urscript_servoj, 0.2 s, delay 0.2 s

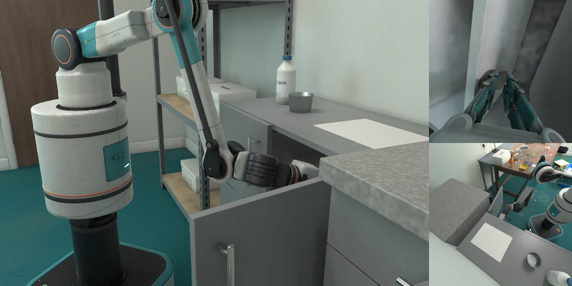R joints 12 76 161 65 58 13, 819 39 26, 67 65 -36, 25 26 93, 20. Torso joints 24. Camera 891 -923 443, -39 87 -30, 91 40 -2
servoj([0.2007, 1.3290, 2.8036, 1.1369, 1.0191, 0.2305])
rq_move(212)
set_torso([0.024])

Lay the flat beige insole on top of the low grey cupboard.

servoj([0.2108, 1.3183, 2.8129, 1.1240, 1.0394, 0.2301])
